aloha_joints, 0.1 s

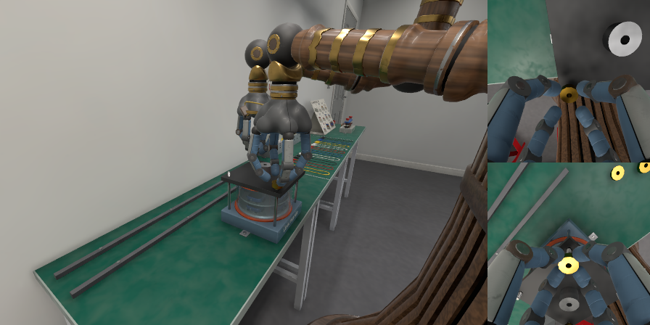R joints -40 1 19 101 0 -102 -159, 509 -71 998, 0 0 -100, -100 0 0, 24, tips 0 -22 177, 22 -1 178, 0 21 178, -21 0 178. L joints 2 -20 -24 117 -8 -99 148, 357 79 993, 0 0 -100, 63 -78 0, 39, tips 0 29 179, 29 0 179, 0 -29 179, -29 0 178. Torso joints 707. Camera 155 545 1205, 51 -79 -34, -84 -55 1
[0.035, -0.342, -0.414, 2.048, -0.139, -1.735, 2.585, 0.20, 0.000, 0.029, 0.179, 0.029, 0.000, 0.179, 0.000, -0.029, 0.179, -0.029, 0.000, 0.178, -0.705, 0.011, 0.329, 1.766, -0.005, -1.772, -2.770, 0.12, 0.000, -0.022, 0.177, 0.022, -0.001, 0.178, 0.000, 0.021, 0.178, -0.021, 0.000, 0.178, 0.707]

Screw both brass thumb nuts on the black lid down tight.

[0.038, -0.349, -0.408, 2.018, -0.135, -1.692, 2.580, 0.20, 0.000, 0.030, 0.178, 0.028, 0.000, 0.178, 0.000, -0.028, 0.179, -0.029, 0.000, 0.179, -0.700, 0.011, 0.328, 1.729, -0.001, -1.740, -2.779, 0.05, 0.000, -0.015, 0.173, 0.010, -0.002, 0.172, 0.002, 0.009, 0.172, -0.010, 0.001, 0.172, 0.707]
